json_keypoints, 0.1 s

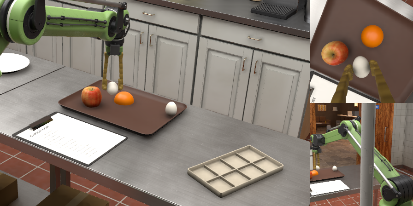R 1014 134 102, 0 0 -100, 63 -77 0, 41. Camera -419 -840 867, 79 44 -43, 51 -86 7
{"arm": {"points": [1014.7, 134.0, 222.5, 995.3, 157.7, 102.6, 1033.7, 110.8, 102.4]}}

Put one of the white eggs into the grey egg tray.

{"arm": {"points": [1013.8, 130.6, 228.9, 996.0, 152.6, 109.0, 1031.6, 109.1, 108.9]}}
